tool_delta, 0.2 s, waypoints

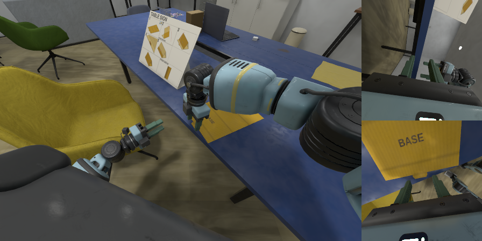R 53 432 343, -1 100 0, 43 1 -90, 54. L -90 467 354, 79 0 61, 0 -100 0, 36. Base. Camera 464, 0 77 63, 100 0 0

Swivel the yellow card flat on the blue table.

R498499520500500499500 L500499500500500500500 B500500500
